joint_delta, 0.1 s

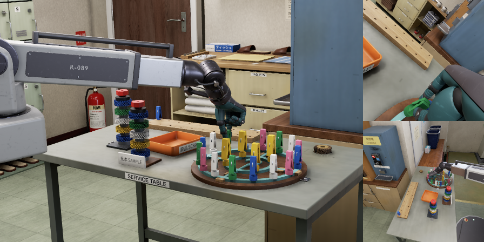R joints 16 81 107 24 -51 -43, 709 -117 71, 0 -2 -100, 96 28 0, 0, tips 15 37 122, 16 62 122, 7 33 71, -8 29 64, -17 31 57. Torso joints 666. Base. Camera -477 -1365 542, 61 75 -24, 77 -63 -3

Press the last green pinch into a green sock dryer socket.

R500499501500500500500t500499500i500501500m500500500r499500500l499500500 B500500500
